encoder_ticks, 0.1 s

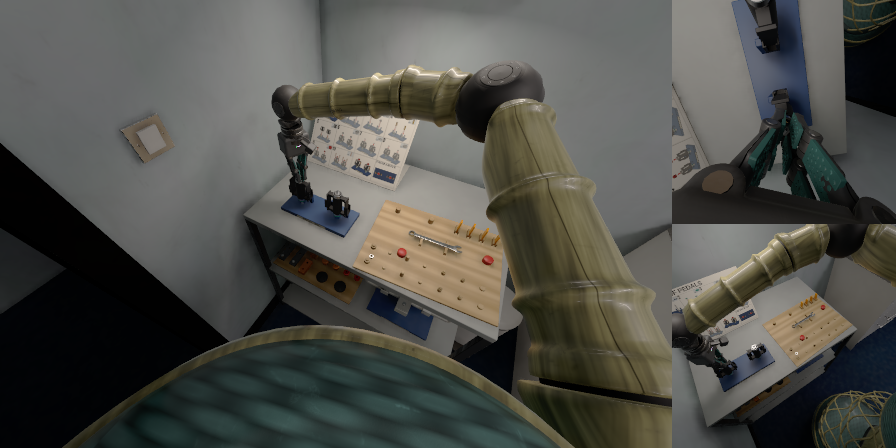R joints 105 -7 69 72 112 74 25, 741 305 156, 0 -1 -100, -73 68 0, 8. Torso joints 660. Camera 125 19 684, 62 16 -76, 25 -97 0
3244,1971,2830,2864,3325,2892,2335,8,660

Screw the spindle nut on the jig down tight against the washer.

3244,1971,2829,2865,3325,2891,2341,20,660
